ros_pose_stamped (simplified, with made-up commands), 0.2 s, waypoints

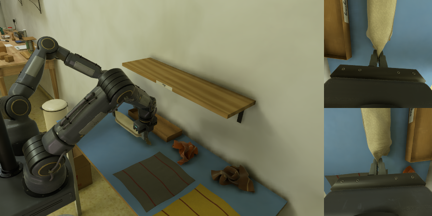R 538 -138 77, 12 18 -98, 99 0 12, 3. L 539 145 77, 12 -18 -98, -99 0 -13, 5. Base. Camera -74 -911 784, 60 64 -48, 75 -66 6
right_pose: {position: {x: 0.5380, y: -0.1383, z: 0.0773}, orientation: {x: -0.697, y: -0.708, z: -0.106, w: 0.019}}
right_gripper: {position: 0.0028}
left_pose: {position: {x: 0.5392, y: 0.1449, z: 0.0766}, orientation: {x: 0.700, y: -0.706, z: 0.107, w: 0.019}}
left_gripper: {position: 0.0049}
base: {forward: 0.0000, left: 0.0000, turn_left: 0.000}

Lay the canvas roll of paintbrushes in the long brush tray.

right_pose: {position: {x: 0.5492, y: -0.1368, z: 0.0798}, orientation: {x: -0.695, y: -0.709, z: -0.121, w: 0.002}}
right_gripper: {position: 0.0041}
left_pose: {position: {x: 0.5512, y: 0.1467, z: 0.0792}, orientation: {x: 0.697, y: -0.706, z: 0.124, w: 0.002}}
left_gripper: {position: 0.0000}
